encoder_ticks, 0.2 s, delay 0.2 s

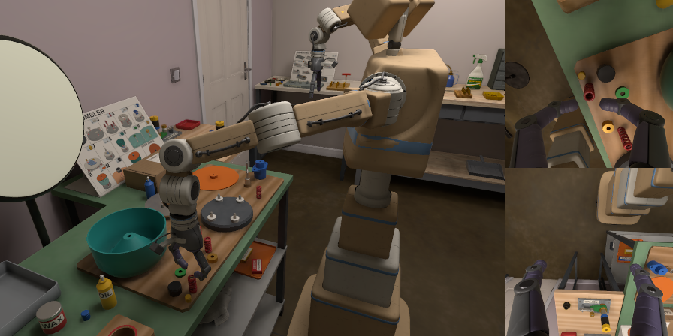R joints -23 137 37 121 -68 38 63, 317 -349 1157, 0 0 -100, 0 100 0, 126, tips 0 -74 146, 0 74 147. L joints 92 56 -122 43 -69 22 -116, 378 619 922, 0 0 -100, 96 -29 0, 29, tips 0 23 130, 0 -23 131. Torso joints 576. Base. Camera 5 1092 1495, 36 -82 -45, -92 -39 -1
1791,3612,2472,3420,1269,2481,2768,126,0,-74,146,0,74,147,3097,2687,665,2537,1264,2300,725,29,0,23,130,0,-23,131,576,0,0,2048

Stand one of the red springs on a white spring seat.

1791,3612,2472,3419,1269,2481,2768,126,0,-74,146,0,74,147,3074,2679,667,2525,1282,2306,730,29,0,23,129,0,-23,131,576,0,0,2048
